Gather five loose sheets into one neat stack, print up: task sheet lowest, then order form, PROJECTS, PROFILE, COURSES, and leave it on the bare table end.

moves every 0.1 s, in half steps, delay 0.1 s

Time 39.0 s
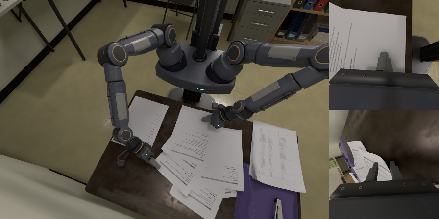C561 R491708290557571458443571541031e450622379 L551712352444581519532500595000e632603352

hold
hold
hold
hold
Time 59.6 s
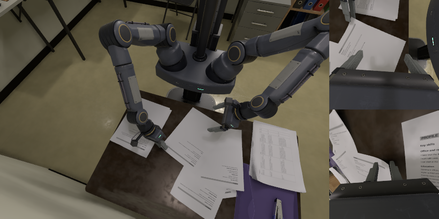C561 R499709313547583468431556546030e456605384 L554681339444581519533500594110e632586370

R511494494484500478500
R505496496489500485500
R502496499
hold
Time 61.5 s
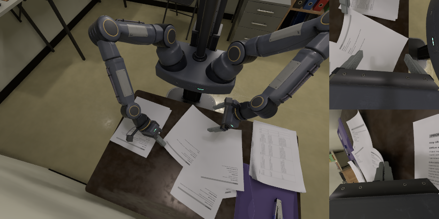C561 R499696314558571460441570539002e445606393 L554681339444581519533500594110e632586370

R456402533500490500500
R449410538500490500500
R440416541499490498500
R426440543501490497500
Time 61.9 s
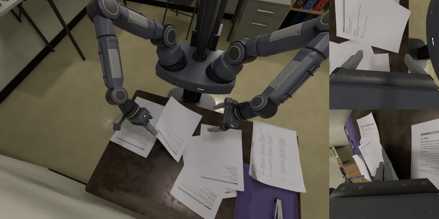C561 R489676320560571464439570536002e446594406 L554681339444581519533500594110e632586370

R409464544502490499500
R399484544500490500500
R396496542500490500500
R399512533500486500500
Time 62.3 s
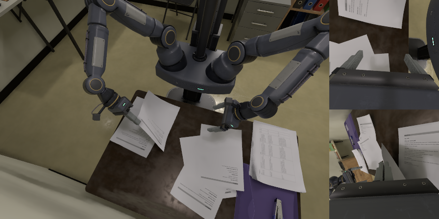C561 R470670329563571468437571531002e442591416 L554681339444581519533500594110e632586370

R404528521500482500500
R420554499500474500500
R437574481500470500500
R448590471501474502500
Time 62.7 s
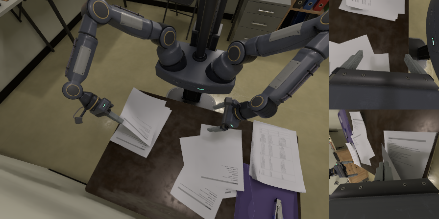C561 R451678331568570479433571521002e435600413 L554681339444581519533500595110e632586370

R452592469499484503500
R455594471498494501500
R458592474498506501500
R465578482500512500500
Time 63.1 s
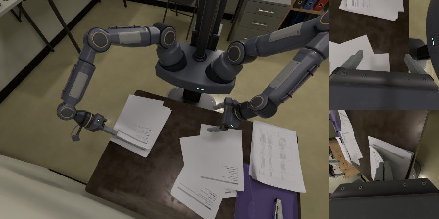C561 R441697325569570485431571515002e431621400 L554681339444581519533500595110e632586370

R475556487501512502500
R485528492
R495508497
hold
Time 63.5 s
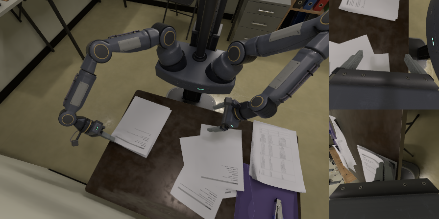C561 R436707322568571481432571519002e430632396 L554681339444581519533500594110e632586370

hold
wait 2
R509496501498502501500
R515498499498502501510
R513498500500502500500
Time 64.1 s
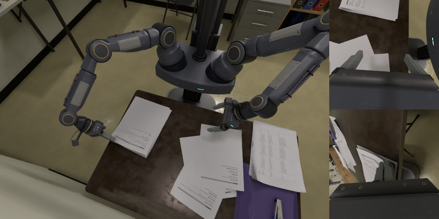C561 R437707322568571480432570520002e430631396 L554681339444581519533500594110e632586370

hold
hold
hold
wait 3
R487494506
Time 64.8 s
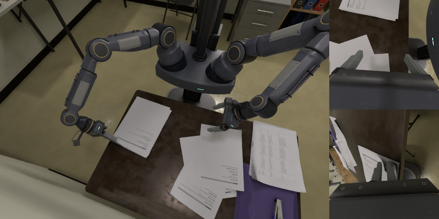C561 R438707322568571480432570520012e430630397 L554681339444581519533500594110e632586370

R472488511500502500500
R458480514500510500500
R459472516498516501540
R470456518497512505540
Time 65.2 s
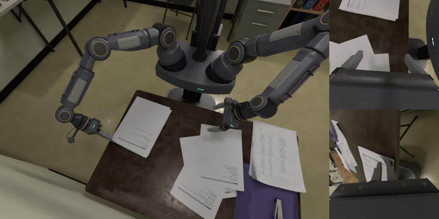C561 R432705324567571477433570523012e429630398 L554681339444581519533500594110e632586370

R485446524497504509540
R500456527496488514540
R506480532495474516540
R508494531495466518540
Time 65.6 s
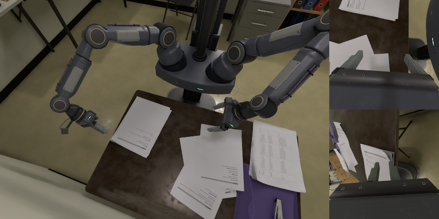C561 R429696329562575476427566520032e428620405 L554681339444581519533500594110e632586370

R506498532496466520540
R508498531496466520540
R506498532495466518540
R508500531495466518537
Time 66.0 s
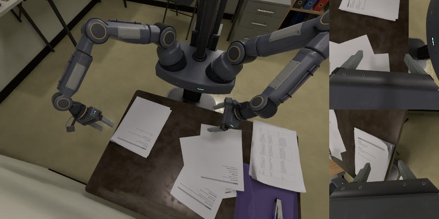C561 R430696335555583488417555499080e430615405 L554681339444581519533500594110e632586370

R507502529495466518500 L496500501499500498500
R507502529495466518500e507480508 L476508497495500491500
R506502530495466518500 L450518495492502482500
R506502530495466518500 L427526495489502472500
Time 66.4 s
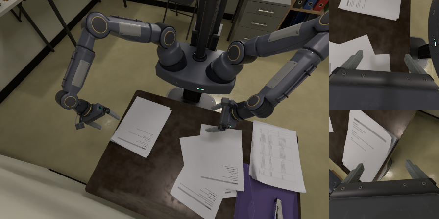C561 R431697341546589497413544476110e432610407 L551682338448583518533500594110e630586369

R505500528495466518500 L413528493488502468500
R505500528495466518500 L411528493487502466500
R505500528495466518500 L413528493487502466500
R507500527495466518500 L411528493485504467500
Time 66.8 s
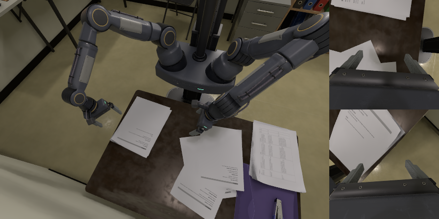C561 R432697347533594504417531453110e434604409 L533689336469594512535500594110e610585358

R505500528495466518500 L409528492485504467500
R505502528496466520500 L409528492485504467500
R505502528495468518500 L413530493485502467500
R509502527495466518500 L418540495488502470500
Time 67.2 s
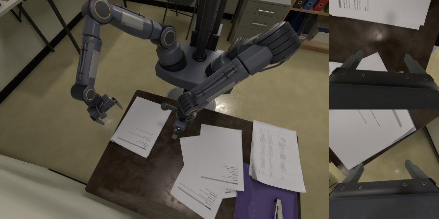C561 R433698352519598507428518433110e437598412 L514695334492600503538500593110e582588353

R506502525495466518500 L430550498489502474500
R508504525496466520500 L458554499493502485500
R508506525496466520500 L480550502
R510510524495466518500 L496530501
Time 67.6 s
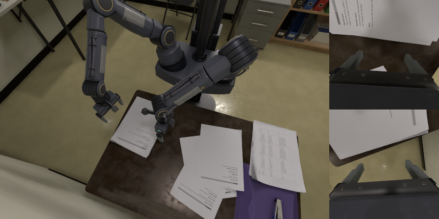C561 R434699357503600506445507417110e441593415 L502705333508600497539500592110e558598354

R509518520495470516500
R511534513497480511500
R510544505500490506500
R507532502
